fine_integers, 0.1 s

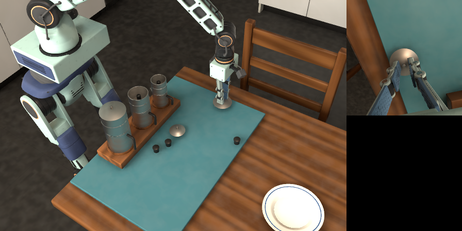R 532 265 51, 0 1 -100, -1 -100 -1, 20. Base. Camera 1032 -655 1090, -43 53 -74, 82 57 -7
53221,26511,5090,-31365,89,73,2035,0,0,0

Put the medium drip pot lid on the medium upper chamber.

53213,26515,4979,-31368,86,81,1341,1,0,0
